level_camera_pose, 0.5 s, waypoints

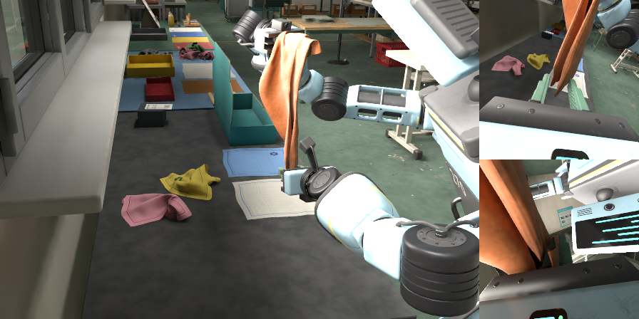R 155 200 1083, 60 8 -79, 80 -1 60, 4. L 127 468 1023, -28 23 93, 96 1 29, 35. Base. Camera 710, 1 40 92, 100 -2 0
R539550521560508421580499560004 L532617506472523593596501529035 B500500500

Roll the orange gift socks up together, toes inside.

R539550521560508421580499560000 L531617510472523593596501529035
